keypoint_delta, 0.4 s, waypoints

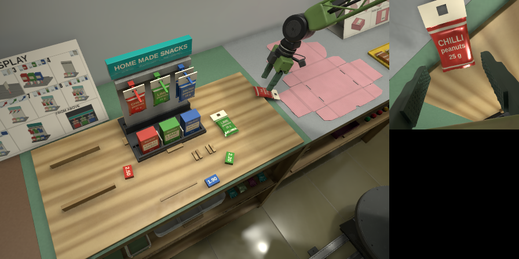R 329 735 756, -22 97 -12, 5 -12 -99, 71. Base. Camera 806, 4 82 57, 100 -5 0

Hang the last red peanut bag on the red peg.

R505552494500500499501500499 B500500500
